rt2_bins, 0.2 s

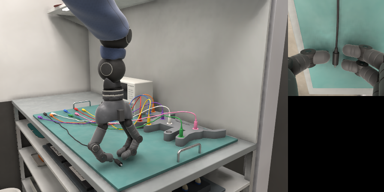R 725 5 916, 4 -6 -100, 79 62 -1, 20, tips 0 -22 159, 15 20 160, -15 21 160. Base. Camera 853 -629 1230, -7 98 -19, 100 7 0

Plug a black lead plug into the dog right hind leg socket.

0 128 128 121 128 128 128 221 128 128 128 128 128 128 128 128 128 128 128 128
